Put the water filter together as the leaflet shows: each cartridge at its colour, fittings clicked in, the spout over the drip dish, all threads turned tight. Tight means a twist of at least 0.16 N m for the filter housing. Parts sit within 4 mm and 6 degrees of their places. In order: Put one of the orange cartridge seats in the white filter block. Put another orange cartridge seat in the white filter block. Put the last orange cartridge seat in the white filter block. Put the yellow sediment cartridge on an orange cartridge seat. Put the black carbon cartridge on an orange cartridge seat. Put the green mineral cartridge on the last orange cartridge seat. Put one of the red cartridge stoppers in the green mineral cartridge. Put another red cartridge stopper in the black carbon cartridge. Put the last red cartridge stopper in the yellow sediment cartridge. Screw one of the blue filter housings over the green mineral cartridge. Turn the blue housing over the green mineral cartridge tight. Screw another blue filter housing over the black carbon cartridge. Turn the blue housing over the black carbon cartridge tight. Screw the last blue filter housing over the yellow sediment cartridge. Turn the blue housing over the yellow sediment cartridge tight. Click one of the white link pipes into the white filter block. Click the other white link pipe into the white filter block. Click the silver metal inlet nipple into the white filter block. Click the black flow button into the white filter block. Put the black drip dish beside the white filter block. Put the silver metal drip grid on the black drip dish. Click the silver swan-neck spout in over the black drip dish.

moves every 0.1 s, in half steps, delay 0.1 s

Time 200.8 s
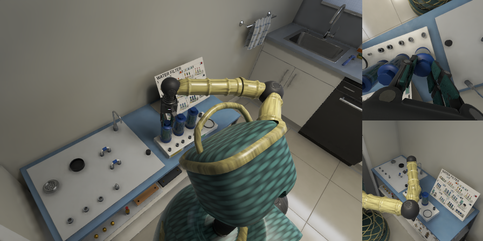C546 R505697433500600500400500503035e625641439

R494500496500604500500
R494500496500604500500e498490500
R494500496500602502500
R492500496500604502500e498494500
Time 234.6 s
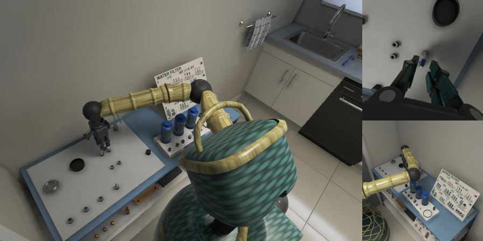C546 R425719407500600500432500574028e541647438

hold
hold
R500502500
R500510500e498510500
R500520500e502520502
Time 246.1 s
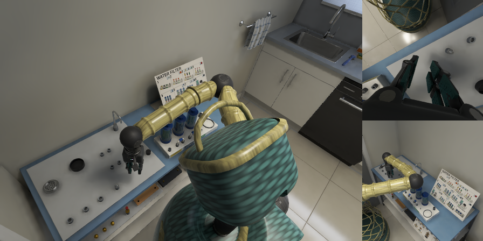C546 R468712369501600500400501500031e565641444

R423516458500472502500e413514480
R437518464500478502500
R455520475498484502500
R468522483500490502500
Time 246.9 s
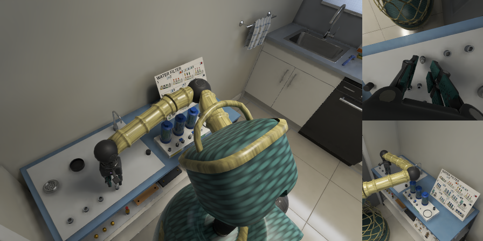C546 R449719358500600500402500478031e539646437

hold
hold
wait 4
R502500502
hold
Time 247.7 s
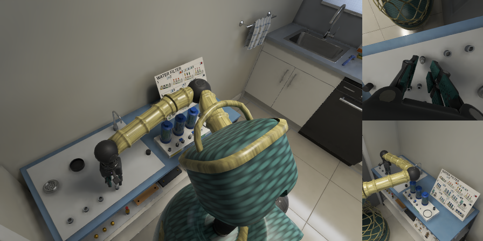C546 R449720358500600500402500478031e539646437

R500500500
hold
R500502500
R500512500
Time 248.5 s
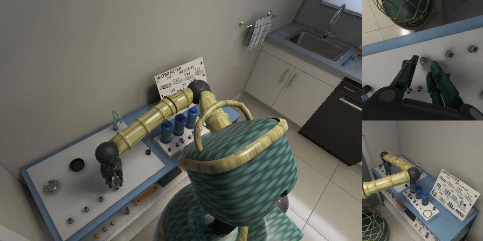C546 R450724358500600500402500478031e539648438

R500536500e500530502
R500534500
R500526498
R500516498
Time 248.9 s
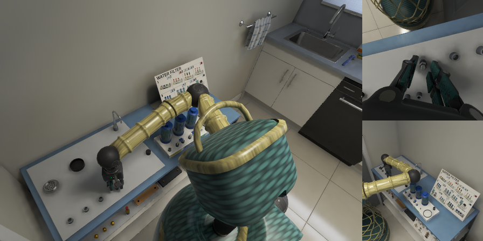C546 R450731359500600500402500478031e539653438

R500508500
R500504500
hold
R500500498498498500469
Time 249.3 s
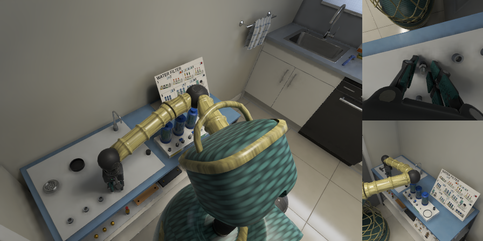C546 R450734358500600500402500478031e538654438

hold
R500500500500500500500
hold
hold
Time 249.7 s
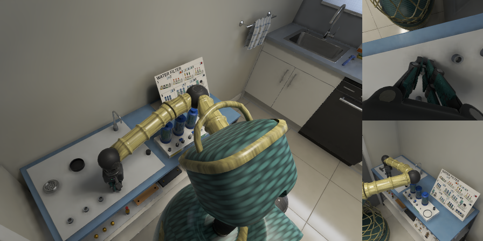C546 R450734358500600500403500477011e538655438

hold
R500484500
R500466502
R506450506
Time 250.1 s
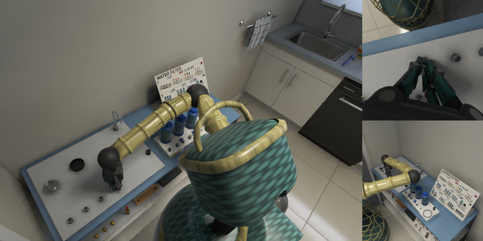C546 R450732358500600500403500478011e539654438

R516440514
R535436531500502500500e552468515
R555438547
R568454558500502498500
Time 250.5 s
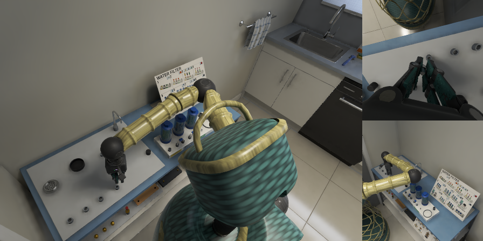C546 R455718363499600500402499478011e545646440

R574470564500504498500
R576482568e612494519
R578492568500502498500e614502515
R578500570500502498500e614504509
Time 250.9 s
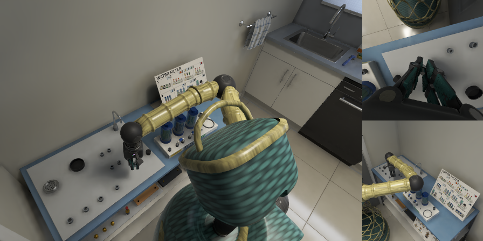C546 R472712378499600500402499480011e569642445

R578502568500504498500e618506505
R578504568e616506499
R580506570e616510493
R578508568500502498500
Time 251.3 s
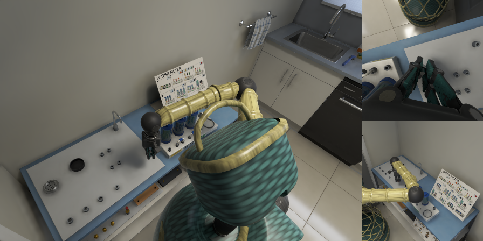C546 R487713392499600500402499482011e595643446

R576510566500504498500
R566512560
R557514550502502500500e575514480
R541516537e558518486
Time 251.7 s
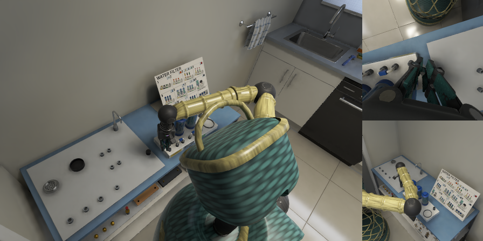C546 R505715408500600499401500484011e619645442

R529516527
R518514516
R508512508
R504508504
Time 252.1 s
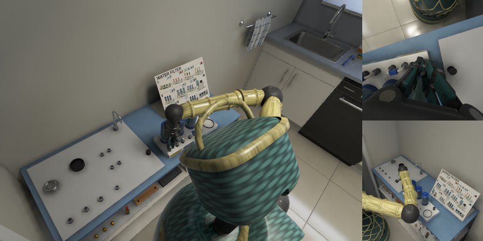C546 R511719413500600500401500484011e628648439

hold
hold
R498500498
hold
hold
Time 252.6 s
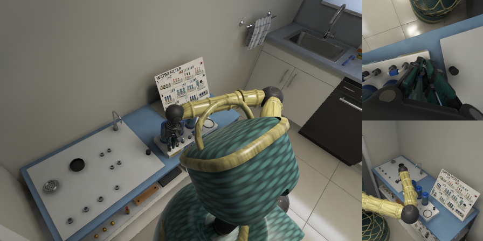C546 R511720413500600500401500484011e629649439

R498508498e496510500
R496518496e498516502
R498522498e498516502
R498520500
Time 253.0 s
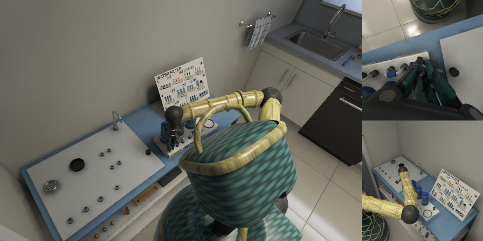C546 R511722413500600500401500484011e628651439

R500520498
R500512500
hold
hold
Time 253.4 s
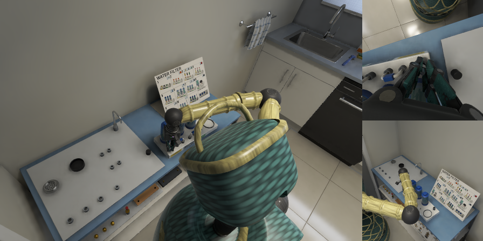C546 R511725413500600500401500484011e628652440

hold
R498504498
R498510498
R498514500
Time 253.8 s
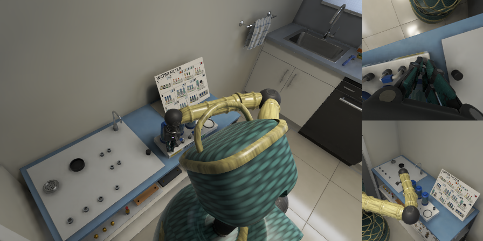C546 R511726413500600500401500484011e628653440

R498514500
R498518498
R498522500
hold
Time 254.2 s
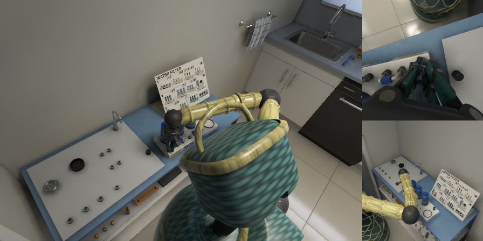C546 R511727413500600501401500484011e628653440

R498522498
R498516498
R498508498
hold
hold
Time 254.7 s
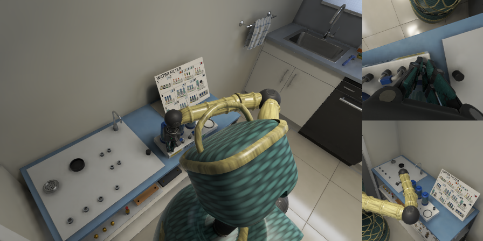C546 R511727413500600500401500484011e628653440

R498502498
R498498498
R498496498
hold
hold
R500498498500500500500
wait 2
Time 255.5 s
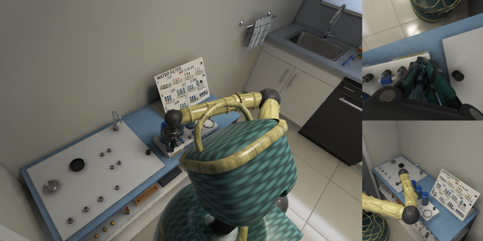C546 R511727413500600501401500484011e628653440

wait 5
R500500500500500500521
hold
hold
hold
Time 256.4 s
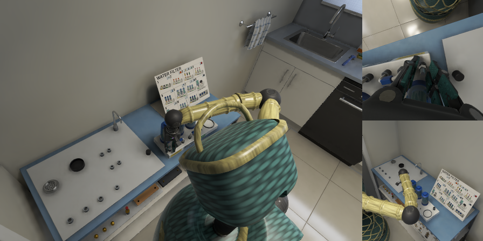C546 R511727413500600501401500484032e628653440

R500496498
R498480498
R496462500
R496444500498498500500
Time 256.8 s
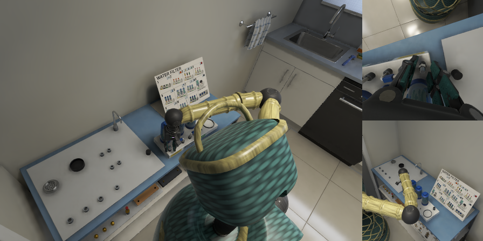C546 R511724413500600501401500484032e628652440

R498430498500494500500
R494412498502486500500e496460496
R488400498502480498503e490460500
R474398497502480498500
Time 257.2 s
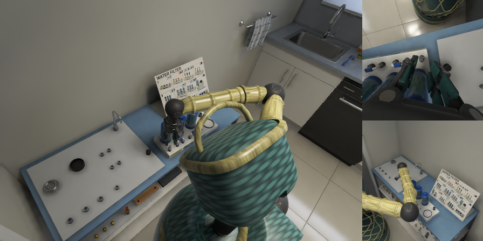C546 R510707413499600501403500477032e628644439

R458406497502480500506
R434436492502478500500
R416474492502478500500
R412524492502478500500e407508522
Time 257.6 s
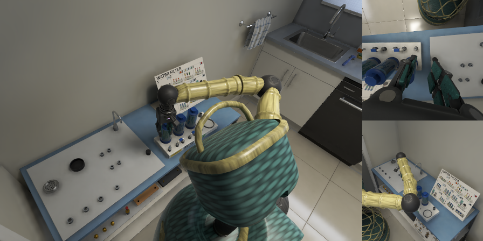C546 R499690412499600503408500462038e619634440

R426564492502478502504e421536520
R448590495504478504500e448548517
R466600497504480504500e466554513
R478594495502482502500
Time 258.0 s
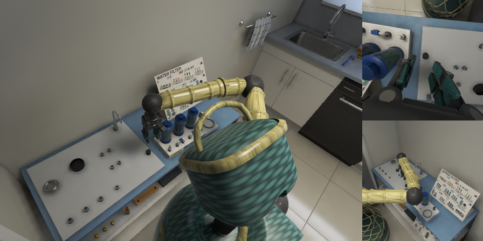C546 R485704410498600504415500447042e602638444

R488580498502484502500
R496564498502488502500
R500546498502492502500
R500530500
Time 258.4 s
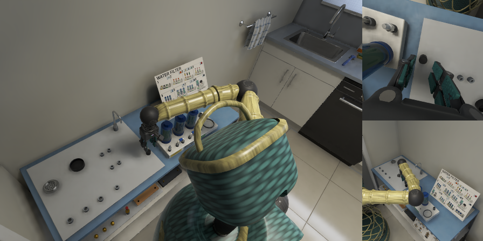C546 R482719410497600505421501439042e598647446

R500520500
R500512498
R500506498
hold
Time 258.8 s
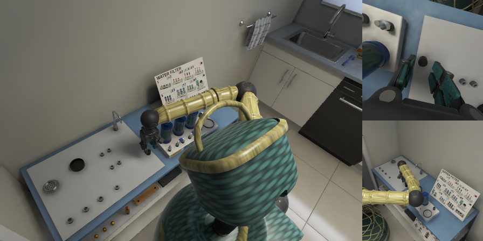C546 R482725410496600506422500437042e598650446

hold
R498500500
R498510502e498512500
R498520502e502520502
R498524502
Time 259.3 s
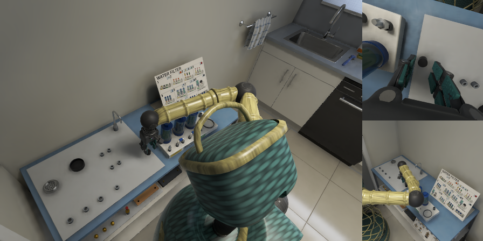C546 R482727410496600506422500437042e598651446

R498524500
R498528498
R498526500
R500524500
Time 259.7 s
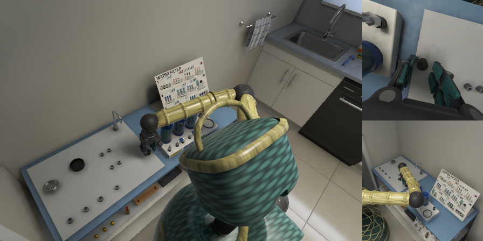C546 R482732410496600506422500437042e597654446

R500518500
R500512500
R500506498
R500502498
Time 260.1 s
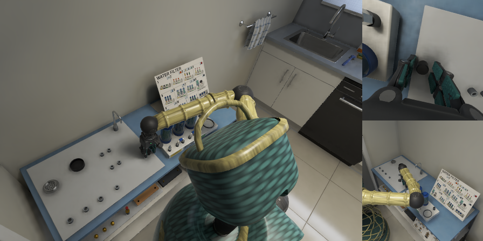C546 R482736410496600506422500437042e596656446

hold
R500500500500500500469
hold
hold
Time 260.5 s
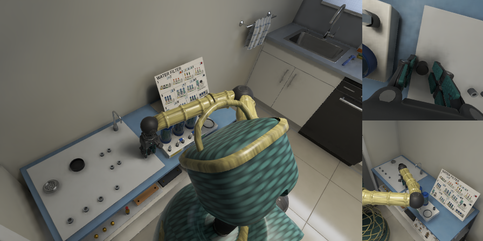C546 R482736410496600506422500437037e596656446

hold
hold
hold
R500484500
R500466500
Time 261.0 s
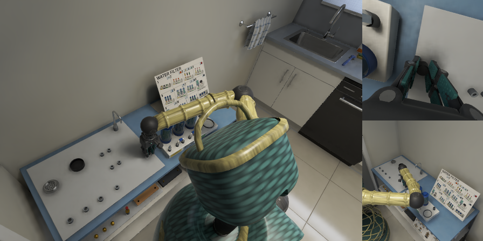C546 R482736410496600506422500437024e596656446

R502446500500498500500e508478498
R506430500500496500500e512468496
R514412500498496500500e524458495
R520400501498494500500e532450493
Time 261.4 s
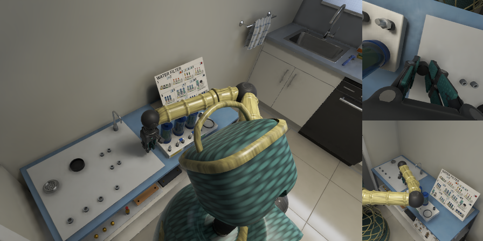C546 R483722411495600506423500436024e599651446

R534398503500494498500e540448489
R546402505500494498500e552450485
R562412508500494498500e571460482
R574422510500494498500e585470478
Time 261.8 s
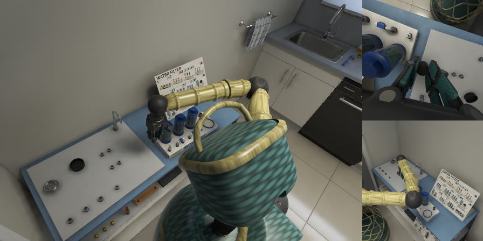C546 R491700411495600505426500433024e608640444

R588438510498494498500
R596452513498496498500
R600462519500496498500
R601470527500494498500e609510455
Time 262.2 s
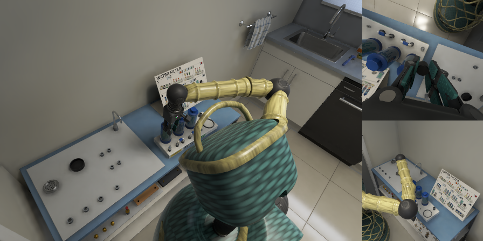C546 R508688414495600505429500430024e629635437

R601480539500494498500e609522451
R597490549500494498500e603526449
R590500558500494498500
R584508566500494498500
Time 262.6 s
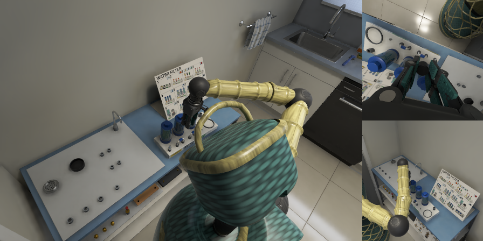C546 R533683424494600505433500426024e653639426

R576518574500494498500
R572530578500494498500
R564548574500496498500
R556564566502496498500
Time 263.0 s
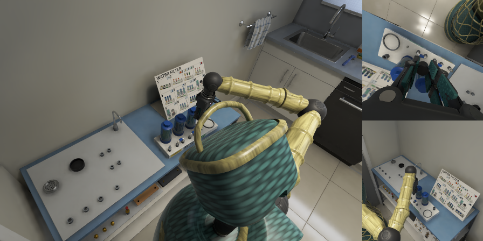C546 R549688440495600503436499423024e669644416

R543580551502494500500e529536477
R533592539502494500500e520534483
R521590527502496500500e514528488
R512582514502496500500
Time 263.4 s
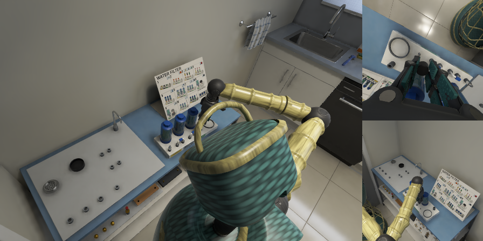C546 R559706451495600504439500421024e676651411

R506566506
R504548502500498500500
R502532500
R500520500
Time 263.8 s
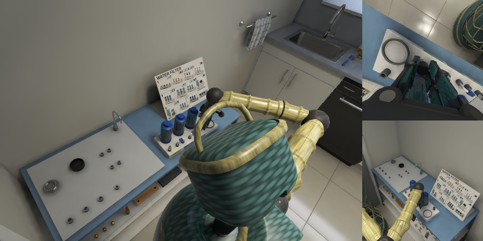C546 R560720452495600503441500419024e677655410

R498510500
hold
hold
R500500498
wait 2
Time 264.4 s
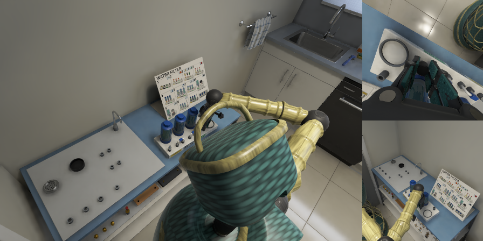C546 R560722452495600504441500419024e677655410

R498500500
hold
hold
R498500498
hold
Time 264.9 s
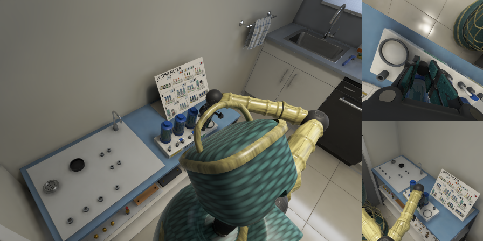C546 R560722452495600504441500419024e677655410

R498498500
R498498500
hold
R500504500
R500512504
